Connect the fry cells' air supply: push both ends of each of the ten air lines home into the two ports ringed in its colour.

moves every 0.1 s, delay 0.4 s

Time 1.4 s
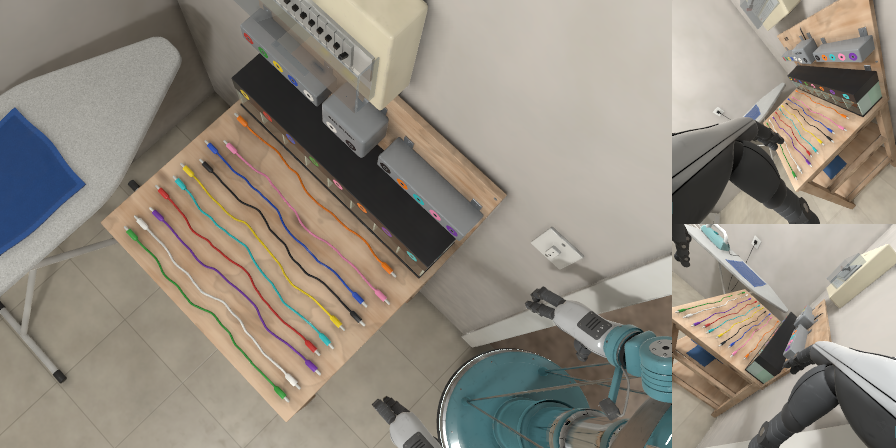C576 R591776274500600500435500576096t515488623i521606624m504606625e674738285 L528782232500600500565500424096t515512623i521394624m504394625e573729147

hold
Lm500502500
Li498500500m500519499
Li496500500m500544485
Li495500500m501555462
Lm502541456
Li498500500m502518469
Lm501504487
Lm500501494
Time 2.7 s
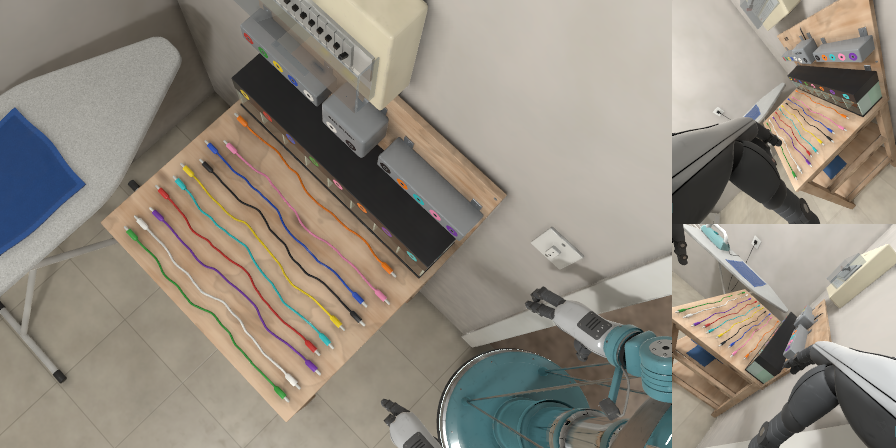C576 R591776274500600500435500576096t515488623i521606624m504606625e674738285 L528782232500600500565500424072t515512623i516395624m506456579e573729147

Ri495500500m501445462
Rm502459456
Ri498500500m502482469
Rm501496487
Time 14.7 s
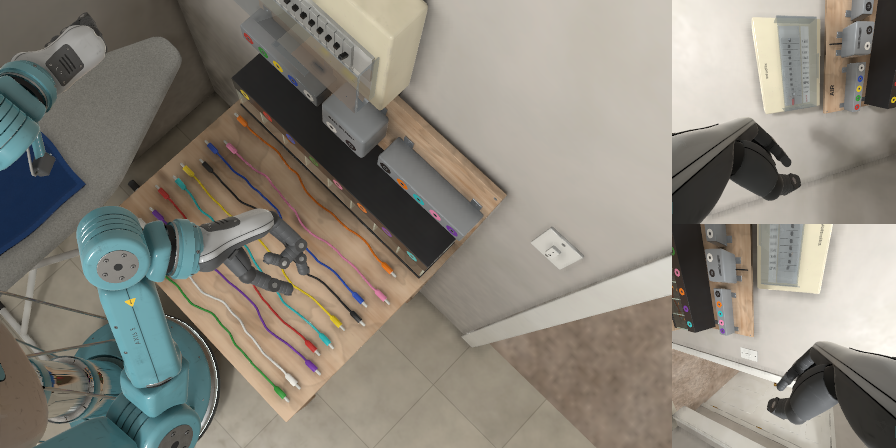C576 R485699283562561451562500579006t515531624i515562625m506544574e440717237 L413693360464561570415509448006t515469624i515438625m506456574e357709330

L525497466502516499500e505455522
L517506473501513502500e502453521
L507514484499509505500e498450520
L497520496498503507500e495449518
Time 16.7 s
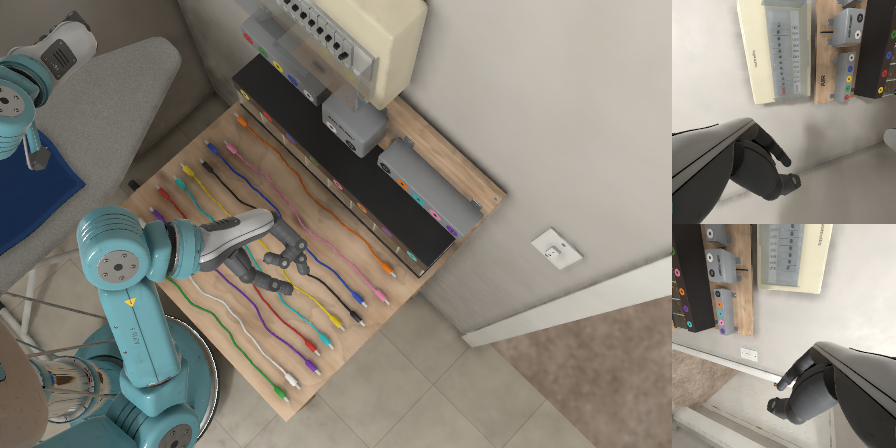C576 R485699283562561451562500579006t515531624i515562625m506544574e440718237 L404699364452562562421500439006t515469624i515438625m506456574e348640351

R497494509502498498500e504495502
R494489516503495496500e508491502
R491484523504492495500e511487503
R487480530506489495500e514482506
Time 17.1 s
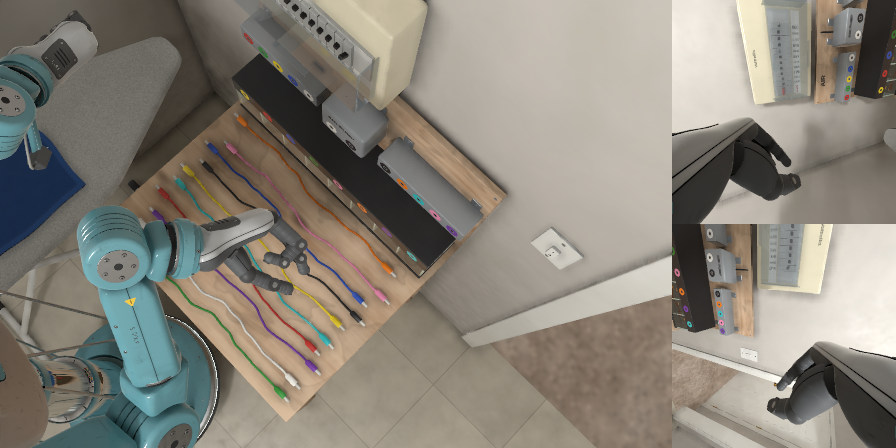C576 R485699283562561451562500579006t515531624i515562625m506544574e440717237 L404699364452562562421500439006t515469624i515438625m506456574e348640351

R482478535506487494500e516477507
R477477537506486493500e518473507
R474479537505485494500e519468506
R473484534503485495500e520464504
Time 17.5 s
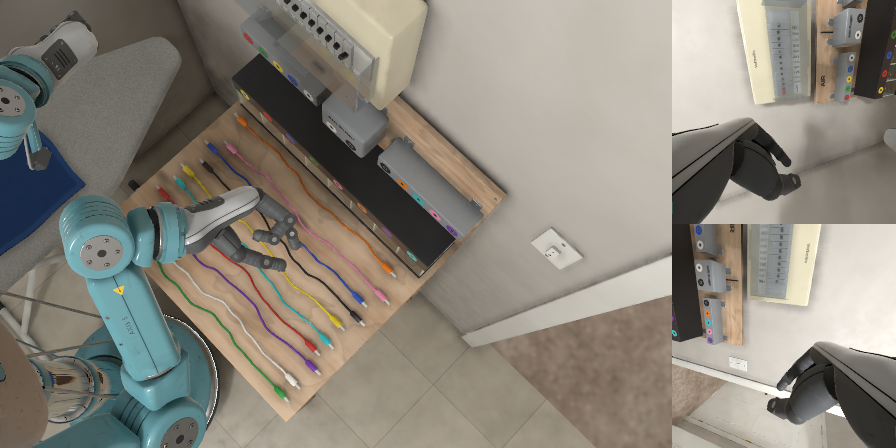C576 R482693291569560460554493584006t515531624i515562625m506544574e443714239 L404699364452562562421500439006t515469624i515438625m506456574e349640351

R473490530502486496500e520460502
R476497524500487497500e519458500
R481504517498490498500e518455497
R488511508496493500500e516454494
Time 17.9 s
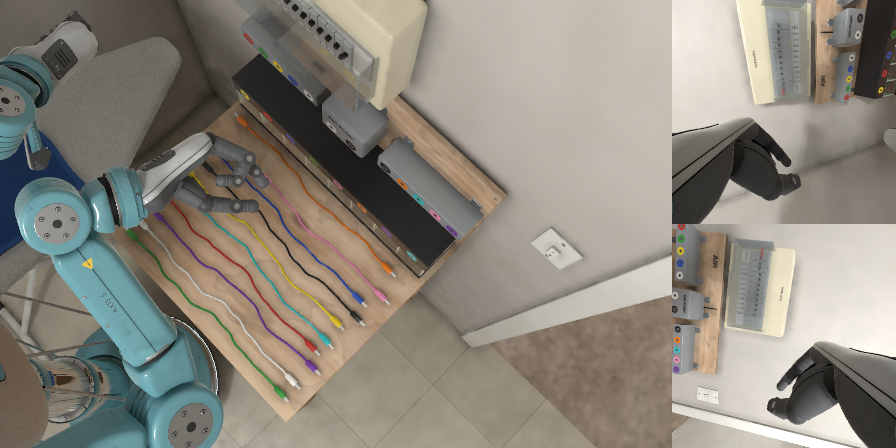C576 R472684308581555480535482592006t515531624i515562625m506544574e450703242 L404699364452562562421500439006t515469624i515438625m506456574e349640351

R497516499494497502500e514453491
R506519490493502503500e511455489
R514519482494506504500e508454486
R521518475495509505500e506457484
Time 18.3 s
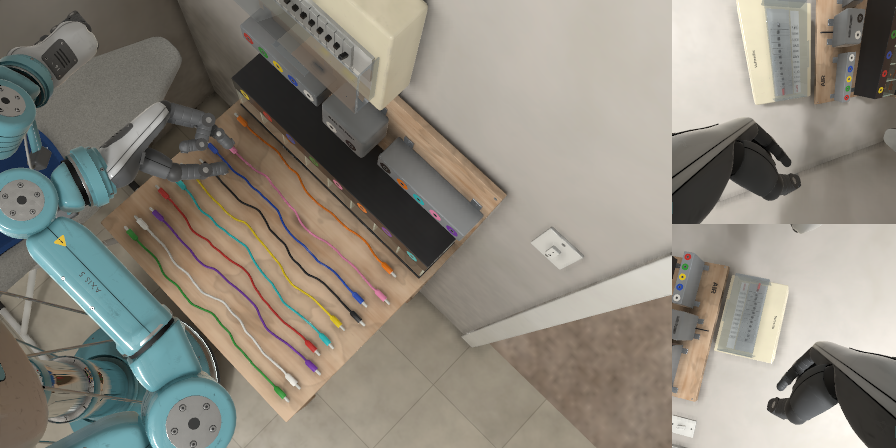C576 R463683317586551493519482597006t515531624i515562625m506544574e458685242 L404699364452562562421500439006t515469624i515438625m506456574e349640351

R525516469495512506500e504462482
R527513466496515506500e502465482
R527510464498516505500e500469483
R525507465499516505500e499472483
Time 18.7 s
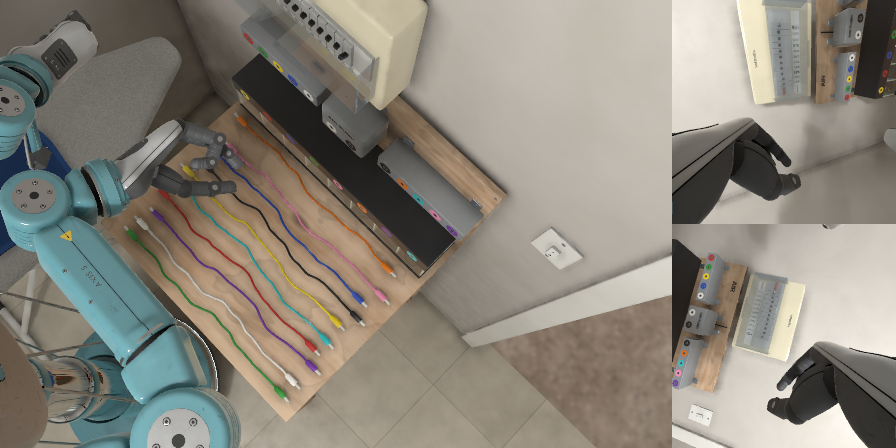C576 R466691312584553484523492597006t515531624i515562625m506544574e463665238 L404699364452562562421500439006t515469624i515438625m506456574e349640351

R521506467500515504500e499477484
R517504471501514503500e498482487
R513502476501511503500e498487489
R509501483500508502500e499491492
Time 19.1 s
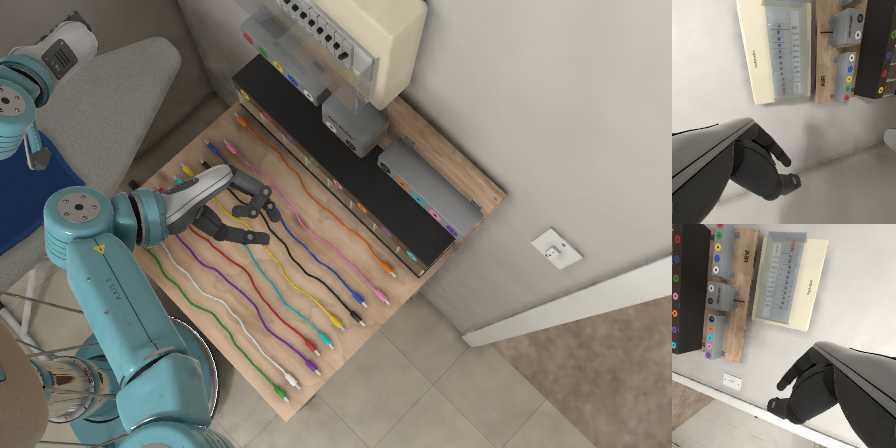C576 R478697296574557465544498590006t515531624i515562625m506544574e464650230 L404699364452562562421500439006t515469624i515438625m506456574e349640351

R505501491500504501500e499495497
R502500497500502500500
hold
hold
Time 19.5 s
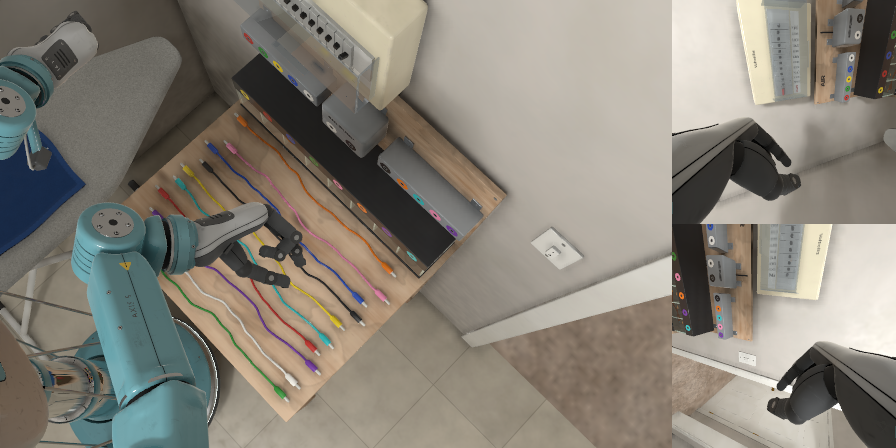C576 R484699284563561453560500580006t515531624i515562625m506544574e463642224 L404699364452562562421500439006t515469624i515438625m506456574e348640351

hold
hold
R500503500e502506499 L500502500e500505501
R500506500e504516497 L500506500e499514504
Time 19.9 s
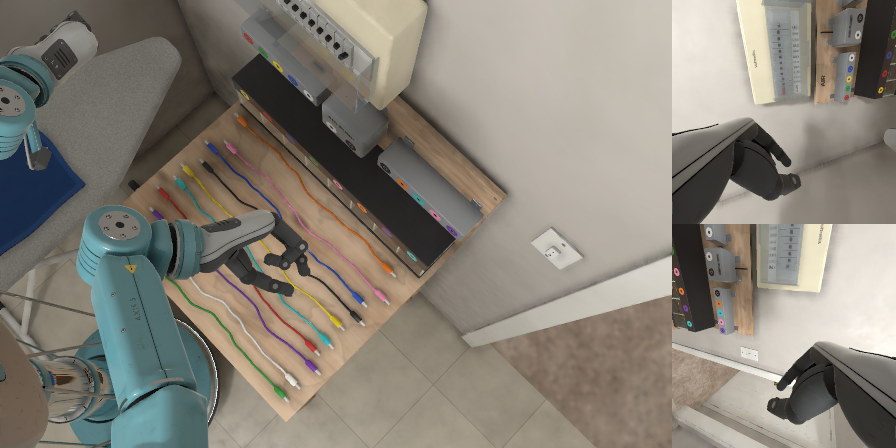C576 R485699283562561451562500578006t515531624i515562625m506544574e463641223 L404699364452562562421500439006t515469624i515438625m506456574e349640351

R500511500e505524496 L500511500e499523506
R500515500e505529496 L500515500e499527506
R500518500e504532497 L500519500e499530505
R500522500e504535497 L500522500e499534505
R500526500e504537498 L499526500e500536505
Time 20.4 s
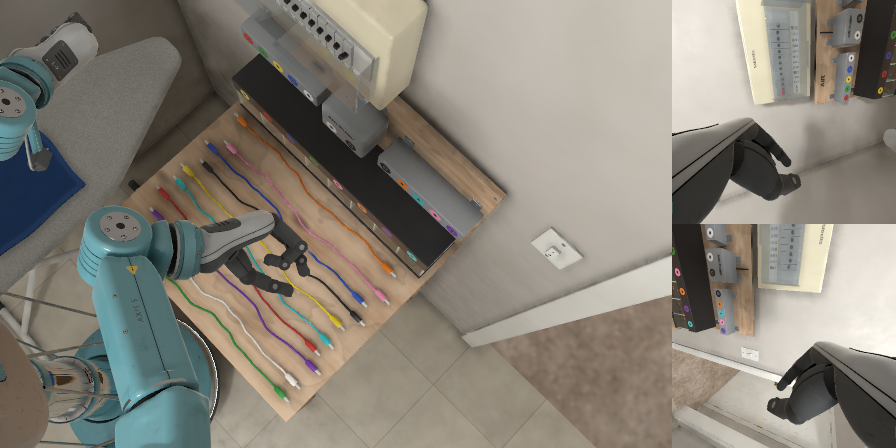C576 R485700283562561451562500578006t515531624i515562625m506544574e464644223 L404700364452562562421500439006t515469624i515438625m506456574e348642352

R500525500e503534499 L500525501e500533504
R501523500e502531499 L500523501e500530503
R500521500e502529499 L500521500e500529502
R500521500e502528499 L500521499e500528502
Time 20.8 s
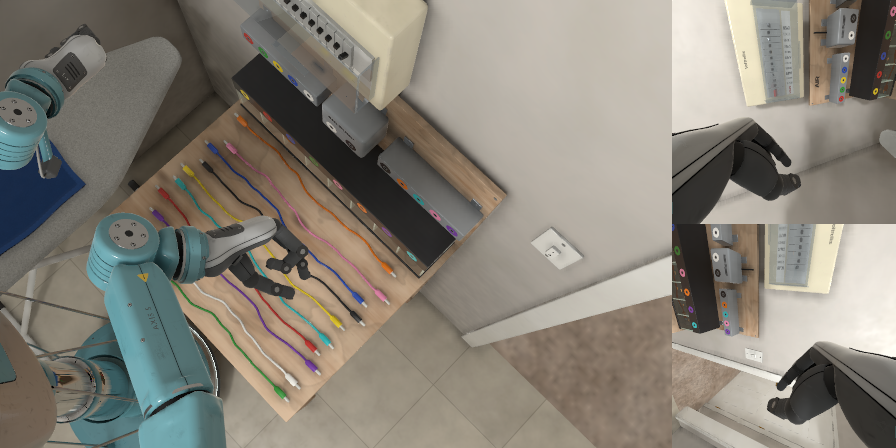C576 R485708283562562451562500578006t515531624i515562625m506544574e466658222 L404708364452562562421500439006t515469624i515438625m506456574e348655354

R500518500e501525499 L500518500e500524501
R500520500e501527499 L500520500e500526502
R500519500e501526499 L500520500e500525502
R500518500e501523499 L500517500e500523501
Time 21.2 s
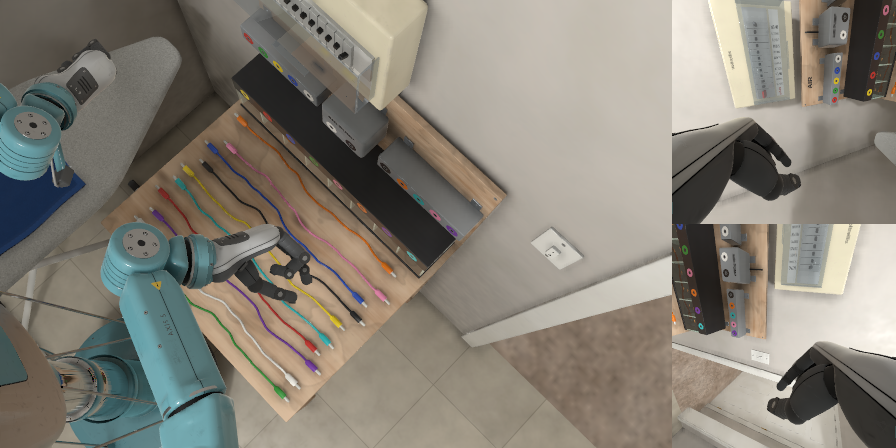C576 R485718283562561451562500578006t515531624i515562625m506544574e467671221 L404718364452562562421500439006t515469624i515438625m506456574e348669356

R500519500e501524499 L500518500e500524501
R500520500e501526499 L499521500e500526501
R500521500e501528499 L500522500e500528501
R500523500e501530499 L500523500e500530501
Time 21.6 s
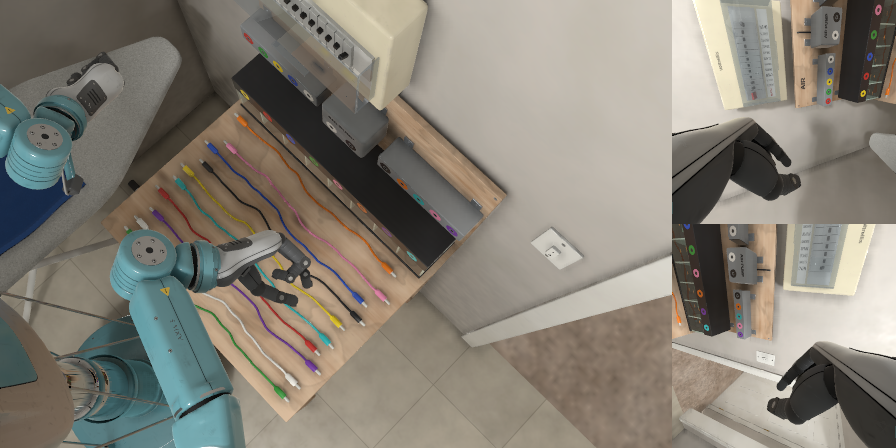C576 R485727283562562451562500578006t515531624i515562625m506544574e468685221 L404727364452562562421500439006t515469624i515438625m506456574e348682357

R500524500e501531500 L500523500e500530502
R500520500e501526500 L500519500e500526501
R500521500e501527500 L500521500e501527501
R500521500e501527500 L500521500e501526501
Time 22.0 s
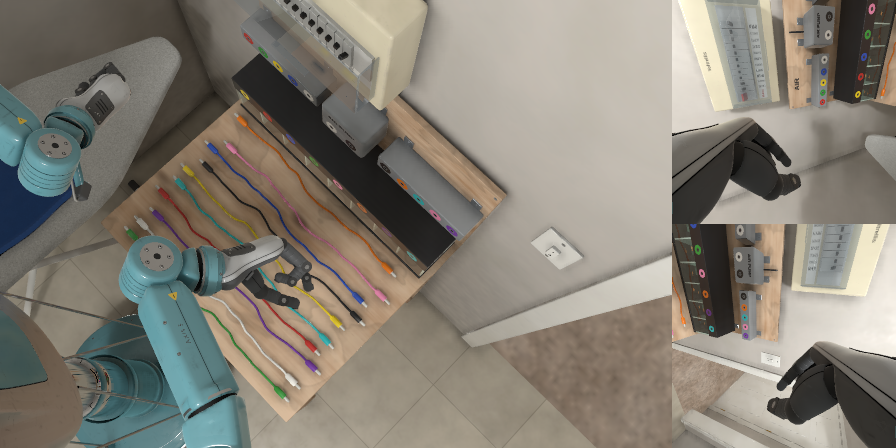C576 R485735283562561451562500578006t515531624i515562625m506544574e468694221 L404735364452562562421500439006t515469624i515438625m506456574e347691357

R500520500e501526500 L500520501e500522500
R500521500e501528500 L500521501e500520501
R500521500e501529500 L500522500e501521500
R500523500e501531500 L500523500e501522500
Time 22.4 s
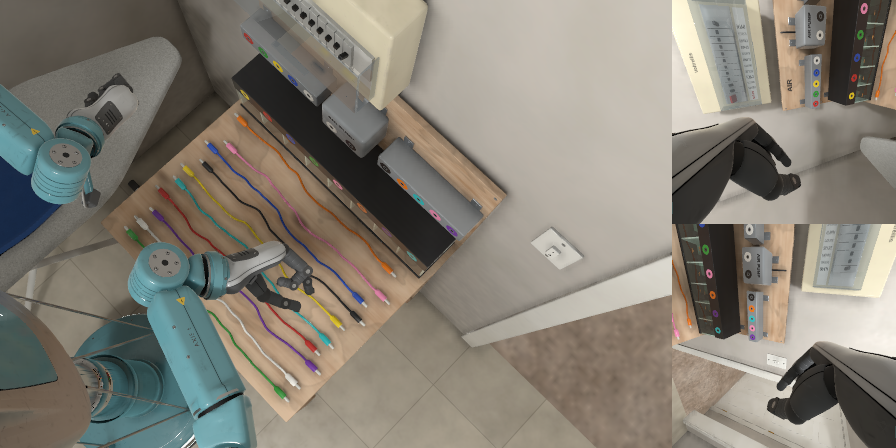C576 R485746283562561451562500578006t515531624i515562625m506544574e469709221 L404746364452562562421500439006t515469624i515438625m506456574e347705358

R500520500e501527500 L500520500e501519501
R500517500e501523500 L500517500e501516501
R500516500e501522500 L500516500e501515501
R500516500e501523500 L500516500e501514501
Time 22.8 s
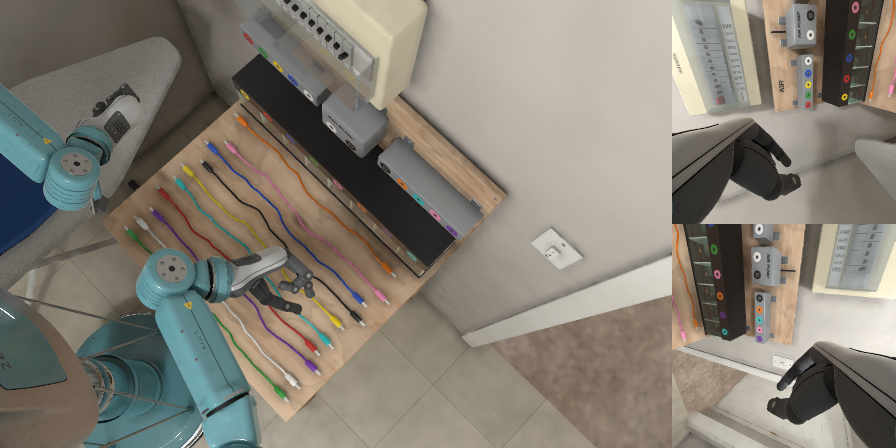C576 R485753283562561451562500578006t515531624i515562625m506544574e469718221 L404753364452562562421500439006t515469624i515438625m506456574e348712358

R500517500e501524500 L500516500e501514501
R500517500e501526500 L500516500e502515501
R500515500e501526501 L500515500e501514501
R500511500e501525501 L500512500e501513501
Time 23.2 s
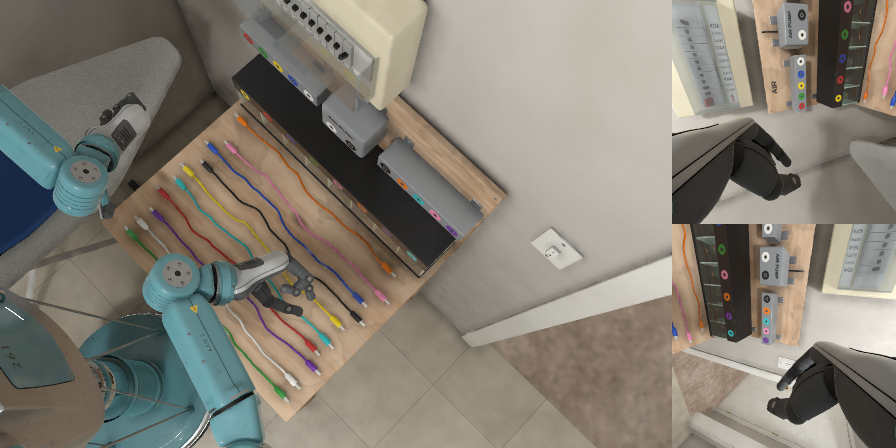C576 R485762283562562451562500578006t515531624i515562625m506544574e469731221 L404762364452562562421500439006t515469624i515438625m506456574e348721359

R500507500e501519501 L500507500e501508501
Re500509501
hold
hold
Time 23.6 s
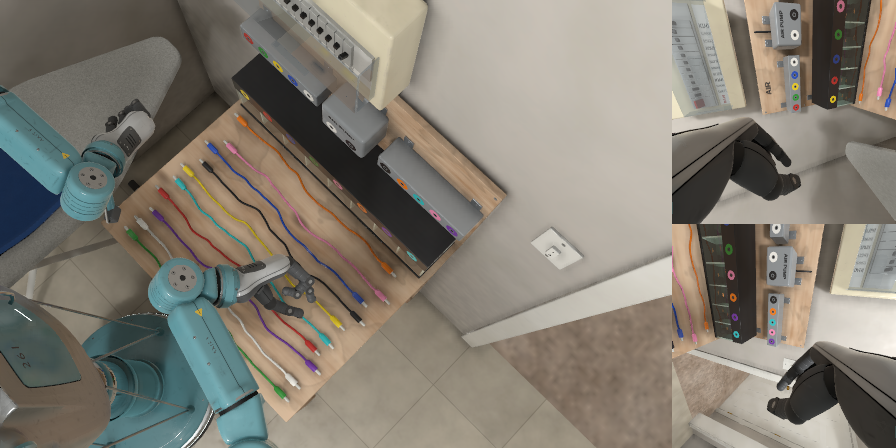C576 R485768283562562451562500578006t515531624i515562625m506544574e470739221 L404768364452562562421500439006t515469624i515438625m506456574e348726359

hold
hold
L500501500
R500503500 L500503500
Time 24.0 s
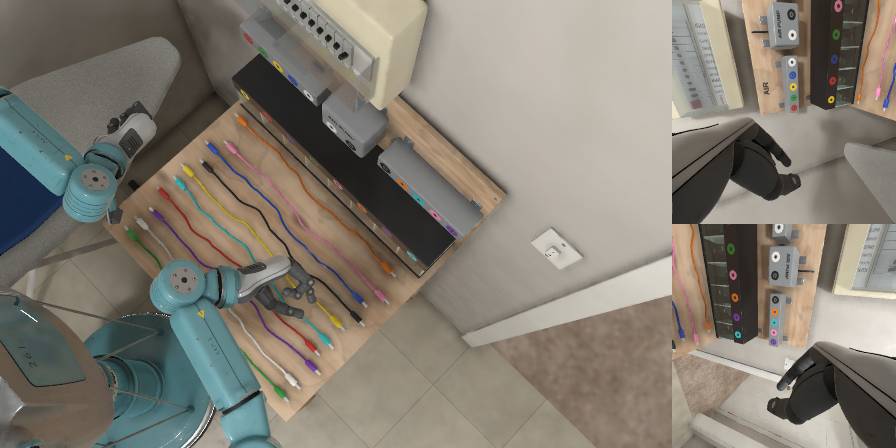C576 R485769283562561451562500578006t515531624i515562625m506544574e470744221 L404769364452562562421500439006t515469624i515438625m506456574e348727359

R500507500e501506500 L500507500e501507500
R500512500e501510500 L500512500e502512501
R501515501e502513500 L500516500e502514501
R501518501e502515501 L500518500e502515501
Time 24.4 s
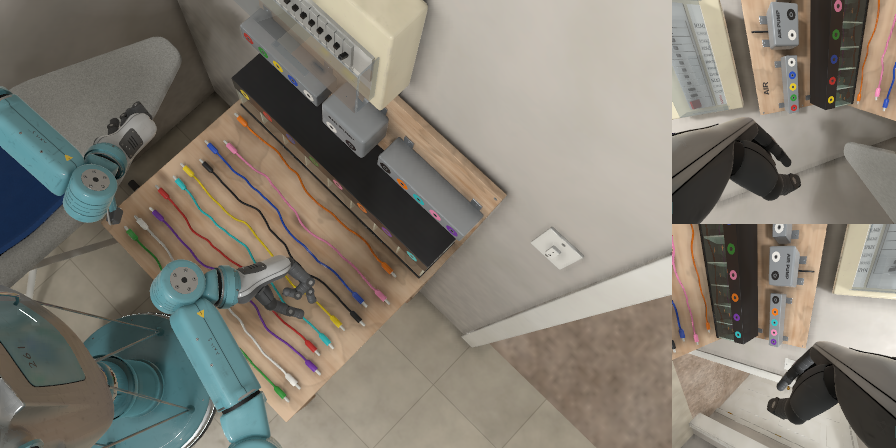C576 R485770283562561451562500578006t515531624i515562625m506544574e470744221 L404770364452562562421500439006t515469624i515438625m506456574e348728359

R500523500e503517500 L500523500e503519502
R500525500e503517500 L501524500e503520502
R500524500e503517501 L501524500e503519502
R500523500e503517501 L500523500e503519502
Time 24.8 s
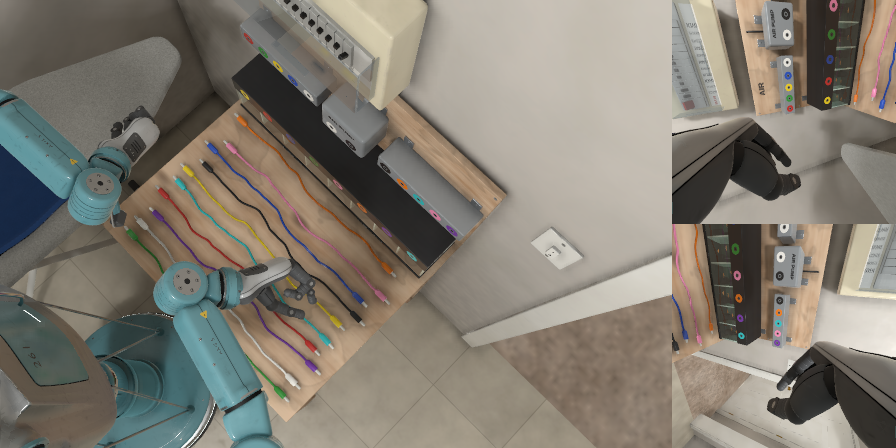C576 R485776283562561451562500578006t515531624i515562625m506544574e470749222 L404777364452562562421500439006t515469624i515438625m506456574e349733360

R500520500e503516501 L500520500e502517502
R500519500e503515501 L500519501e502516502
R500520500e503515501 L500519500e503516502
R500520500e503514502 L500520500e503516502
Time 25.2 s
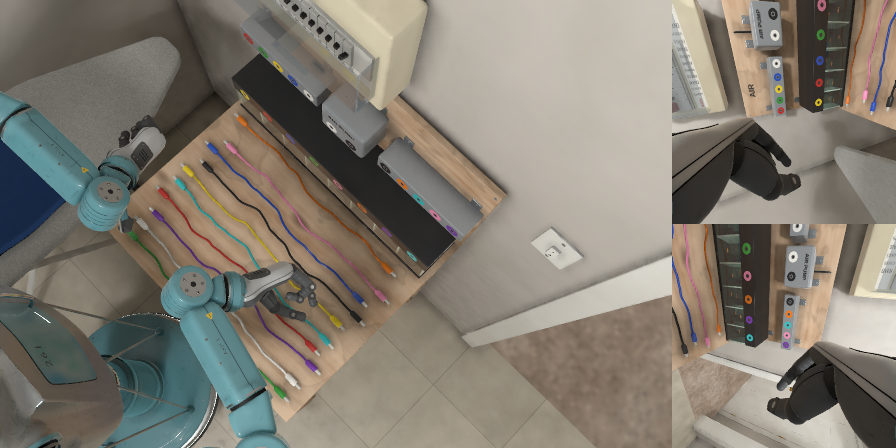C576 R485786283562561451562500578006t515531624i515562625m506544574e471755222 L404786364452562562421500439006t515469624i515438625m506456574e350740361

R500518501e503514502 L500519500e503515502
R500517500e503513502 L500517500e503514502
R500519500e504514502 L500519500e503516502
R500523500e504516502 L500523500e504518503
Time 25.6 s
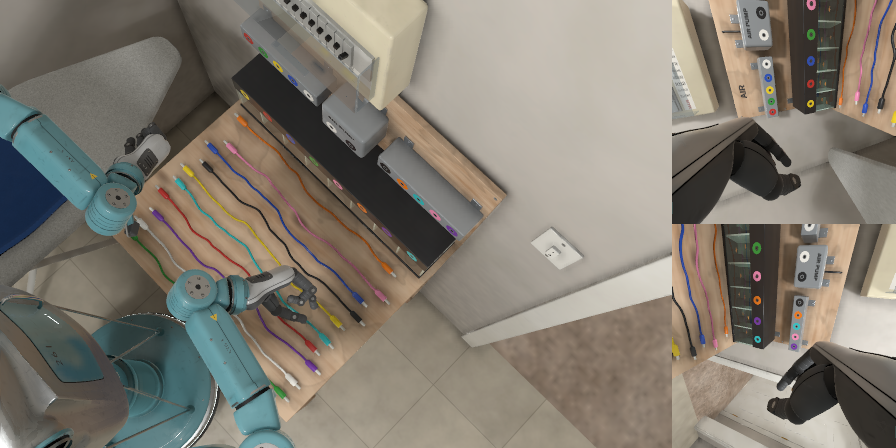C576 R485795283562561451562500578006t515531624i515562625m506544574e473763223 L404795364452562562421500439006t515469624i515438625m506456574e351749362

R500522500e504516502 L500522500e504518503
R500522500500500501500e504515502 L500522500e504517503
R500523500e504515503 L500522500e505517503
R501523500e504516503 L501523500e505518503
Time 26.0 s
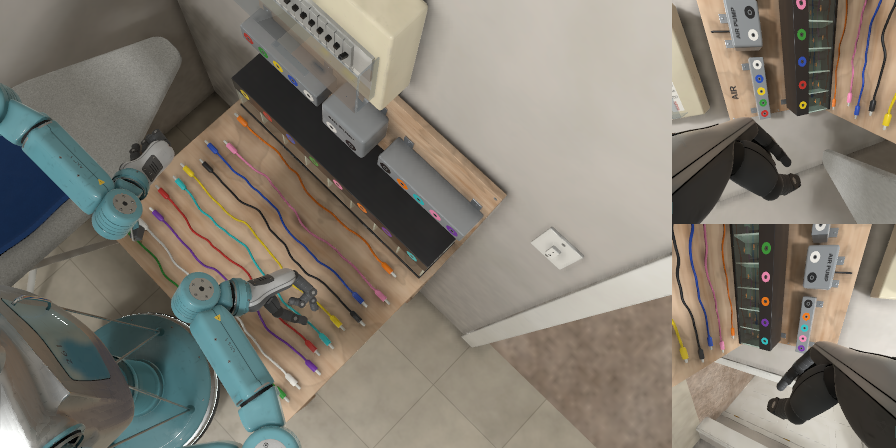C576 R485802283562561451562500578006t515531624i515562625m506544574e474767223 L404802364452562562421500439006t515469624i515438625m506456574e352753362

R500521500e504515503 L501521500e505517503
R500521500e504514504 L500521500e505516503
R500521500e504514504 L500521500e505516503
R500521500e504515504 L500522500e505517503
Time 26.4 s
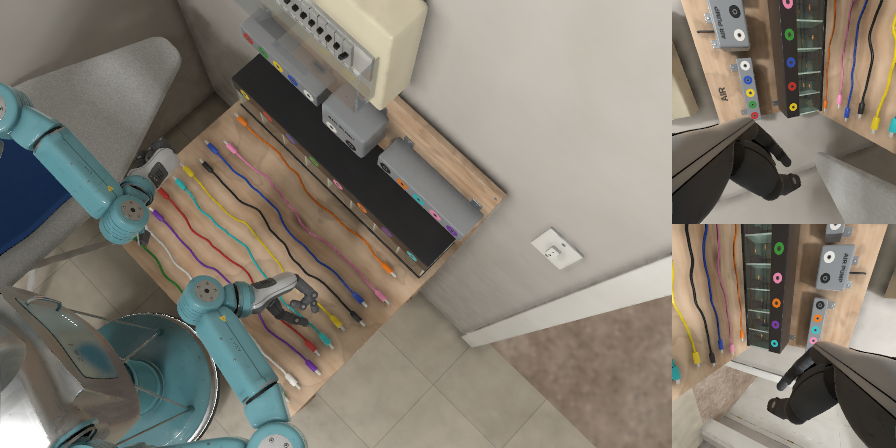C576 R485813283561562451562501579006t515531624i515562625m506544574e476776225 L404813364452562562421500439006t515469624i515438625m506456574e354763364

R500520500e504514504 L500520500e505516503
R500521500e504514504 L500521500e505516503
R500520500e504513504 L500520500e505514503
R500520500e504512505 L500521500e505514503
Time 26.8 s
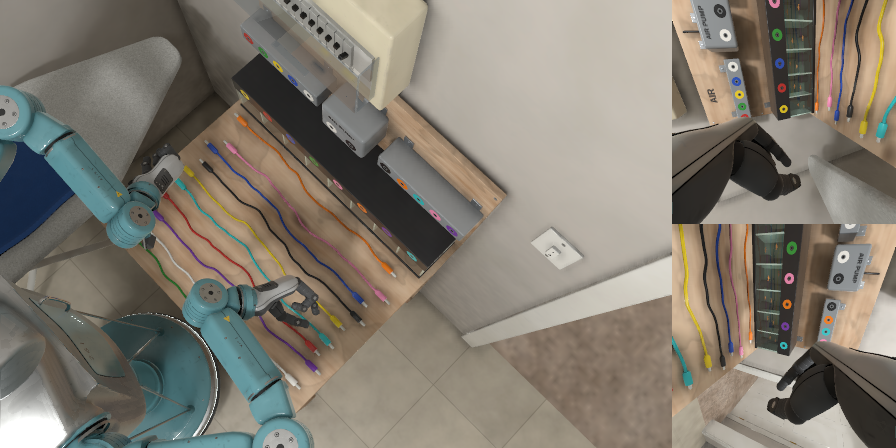C576 R485822283561562451562501579006t515531624i515562625m506544574e478782226 L404822364452562562421500439006t515469624i515438625m506456574e356770365

R500522500e505513505 L500521500e506516503
R500522500e505514505 L499521500e506517503
R500519500e505514505 L500519500e506515503
R499515500e504513505 L500515500e505513503
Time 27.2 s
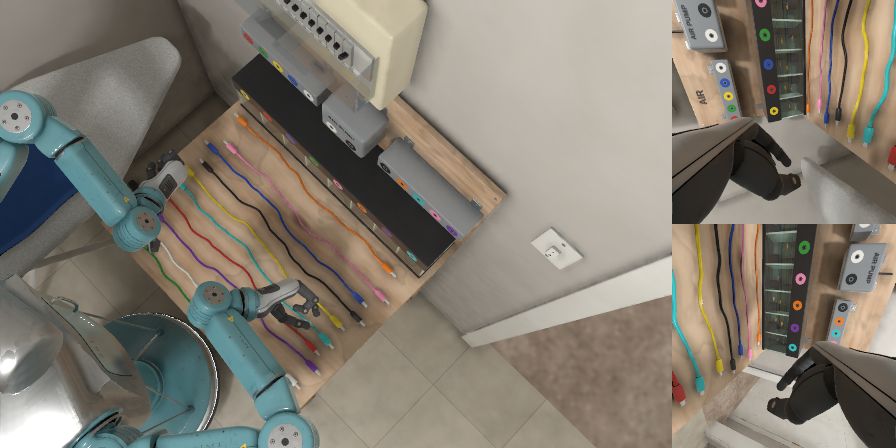C576 R485830283561562451562500578006t515531624i515562625m506544574e479786227 L404830364452562562421500439006t515469624i515438625m506456574e358775366

R499511500e503509504 L500511500e504510502
R499506500500500499500e502503502 L499507499
L499503499
R500501499
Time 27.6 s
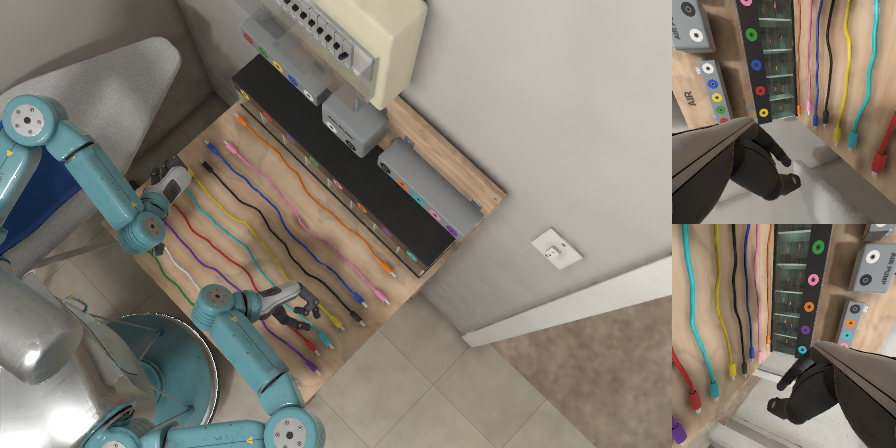C576 R485839283561562451562501579006t515531624i515562625m506544574e482794229 L404839364452562562421500439006t515469624i515438625m506456574e361783368

L500501500
hold
hold
R505502506500499500500e499496502 L506502505500501500500e501494497
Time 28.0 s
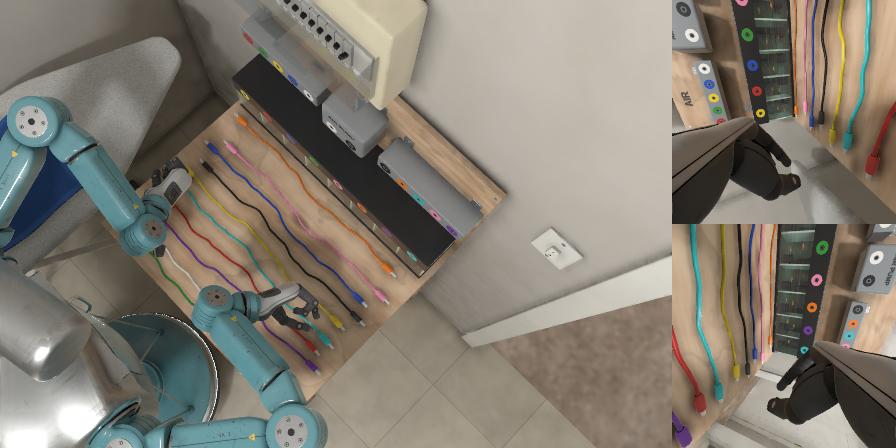C576 R485840283562561451562500579006t515531624i515562625m506544574e482794230 L404840364452562562421500439006t515469624i515438625m506456574e361784368

R511503513e499494504 L515503510501503499500e502487493
R521504523501498500500 L526505518501507499500e502483491
R528506531502496499500 L535506525501510499500e502490494
R532508536502495499500 L541507529501511498500e502504501
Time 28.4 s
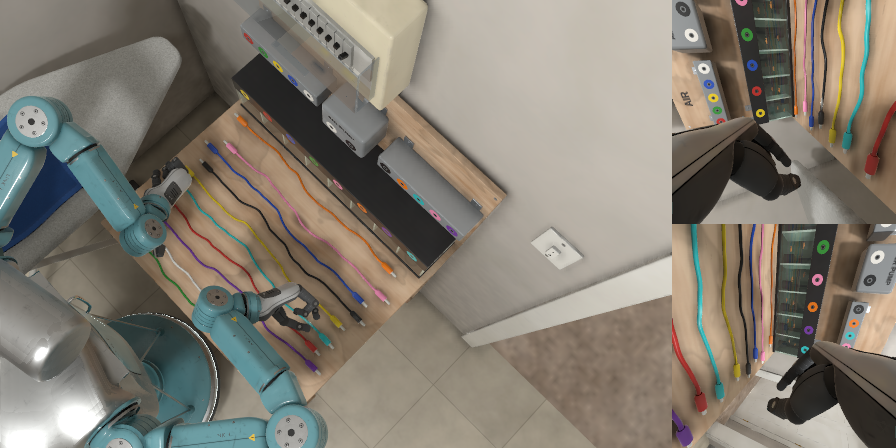C576 R485841283562561451562500579006t515531624i515562625m506544574e482794230 L404841364452562562421500439006t515469624i515438625m506456574e361784368

R534510538501496499500 L543509531500511498500
R534513538502496499500 L542514531500510498500
R532518534502496499500 L538518530501509498500
R529525529 L532525527501507499500
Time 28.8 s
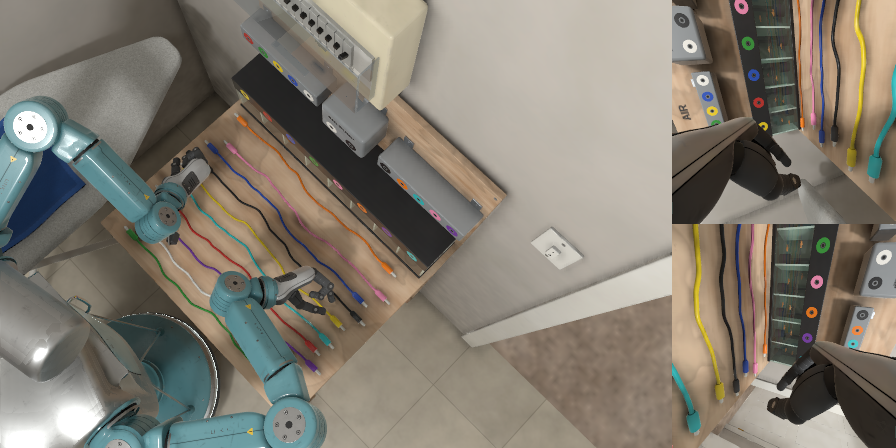C576 R494843294564562454559498581006t515531624i515562625m506544574e482793233 L416842373459561568415502447006t515469624i515438625m506456574e362779365

R525529525501498500500 L526529524e509534504
R518524518 L518525517500503499500e506530504
R511516511 L510517511
R504507505 L504507505
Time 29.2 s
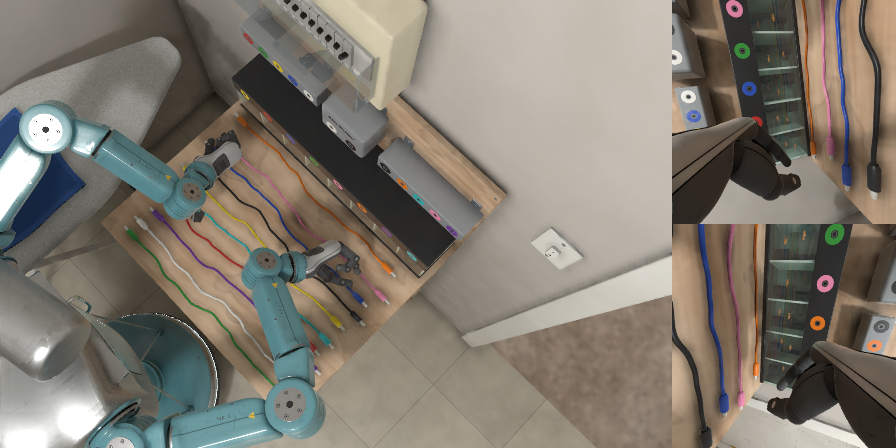C576 R508849309567562458555497583006t515531624i515562625m506544574e481797240 L433849386470561573409504459006t515469624i515438625m506456574e365786367

hold
R500501500
hold
hold
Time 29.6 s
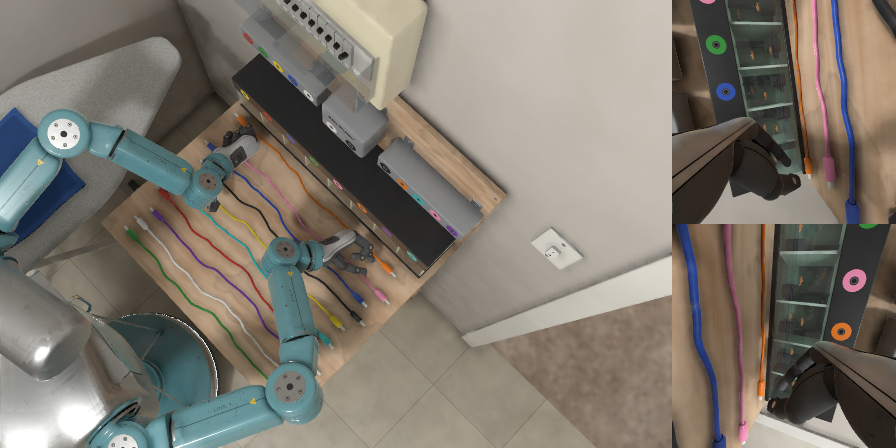C576 R515857316567562459554496584006t515531624i515562625m506544574e480803246 L440857392472562574408504462006t515469624i515438625m506456574e368796368

hold
B502499500
B508498500
B513498500
B510499500
hold
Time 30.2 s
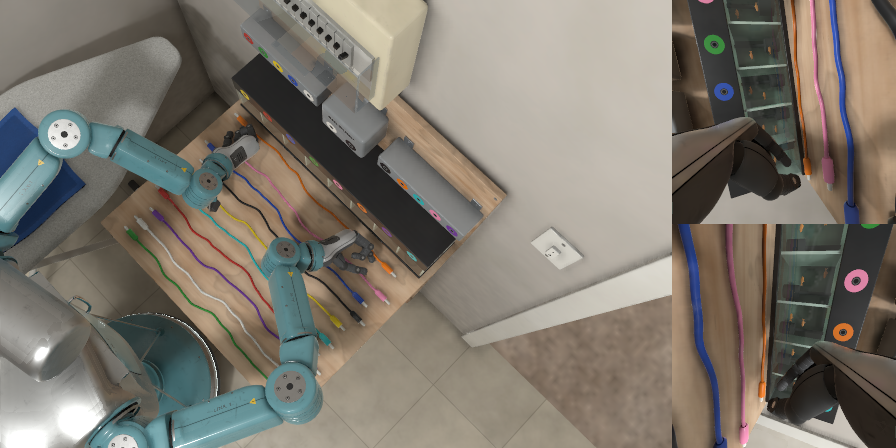C576 R515858316567562460554496584006t515531624i515562625m506544574e480804246 L440858393473562574408505462006t515469624i515438625m506456574e368797368

hold
hold
hold
hold
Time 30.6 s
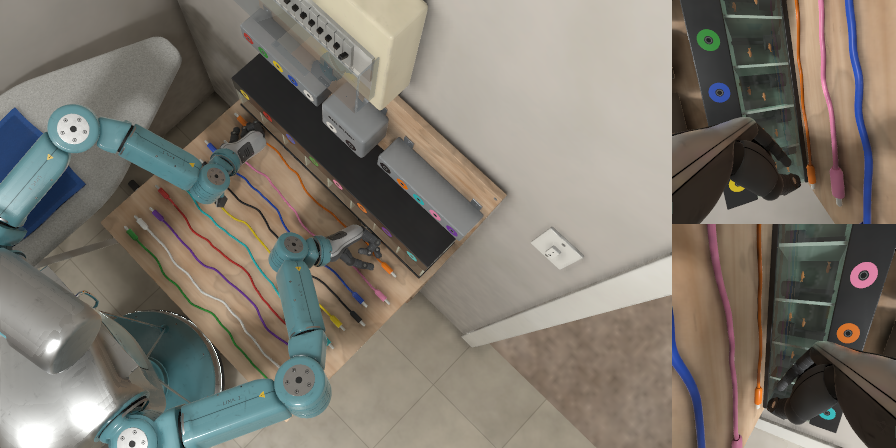C576 R519858319567562459554497584006t515531624i515562625m506544574e483804249 L444858395472562574408504462006t515469624i515438625m506456574e371797370

hold
hold
hold
R503505500 L501505503
